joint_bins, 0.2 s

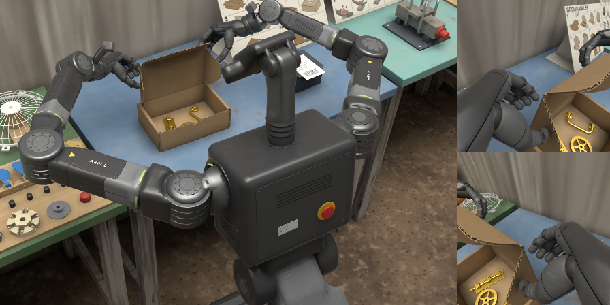R joints 98 47 -80 81 124 -50 11, 603 -120 182, -25 65 -72, 90 42 7, 44, tips 14 18 124, 21 76 125, 4 76 125, -12 77 121, -27 79 109. L joints 106 48 -92 83 130 -44 11, 600 113 182, -23 -66 -72, -91 40 -7, 44, tips 14 -17 124, 21 -76 126, 4 -76 126, -12 -76 122, -27 -79 109. Torso joints 175. Base. Camera -693 582 1211, 62 -37 -69, -49 -87 3

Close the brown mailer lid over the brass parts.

126 131 128 141 122 139 130 116 128 128 128 128 128 128 128 128 128 128 128 128 128 128 128 127 131 128 141 121 140 131 116 128 128 128 128 128 128 128 128 128 128 128 128 128 128 128 128 128 128 128
